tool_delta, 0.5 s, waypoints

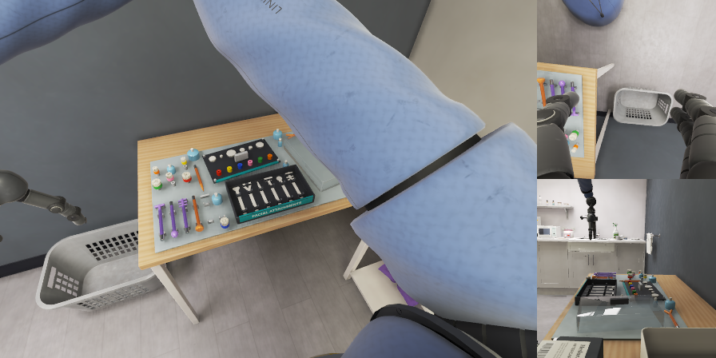R -514 492 308, 0 100 0, -93 0 -38, 143, tips 0 -84 177, 15 82 179, -15 82 179. Camera 757, 0 73 69, 100 0 0

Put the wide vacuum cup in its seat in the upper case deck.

R453405510500500500468t500514500i500479499m500479499
